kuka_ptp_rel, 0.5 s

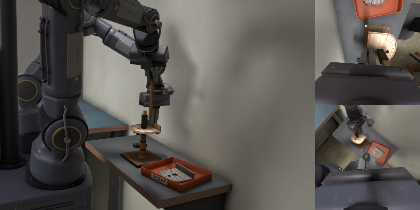R joints 7 -6 33 113 -3 47 -20, 391 -77 350, 42 39 -82, 69 -73 0, 8. L joints -9 42 11 87 -30 62 -56, 512 101 143, 0 0 -100, -100 0 0, 4. Torso joints 535. Base. Camera -221 -1086 531, 52 83 -22, 85 -52 6

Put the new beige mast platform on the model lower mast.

R: GRIP(5.6)
L: PTP_REL {A1 0.04, A2 0.20, A3 -0.08, A4 0.04, A5 -0.06, A6 -0.23, A7 0.03}
L: GRIP(16.6)
